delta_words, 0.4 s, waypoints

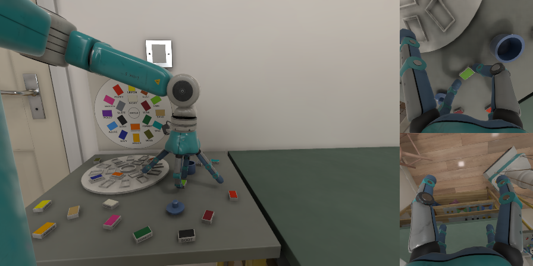R 512 -10 -248, 0 100 0, -66 0 75, 126, tips 0 -73 123, 72 0 123, 0 72 123, -72 0 123. L -44 225 412, -5 100 1, 15 0 99, 34, tips 0 24 122, 95 0 109, 0 -23 122, -94 0 111. Base. Head 49 15. Camera 245, 0 25 97, 100 0 0

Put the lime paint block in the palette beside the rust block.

R right 0 L down 9 near 1 tipaway 0 open 4t500501501i501500499m500497501r497500497 B500500500
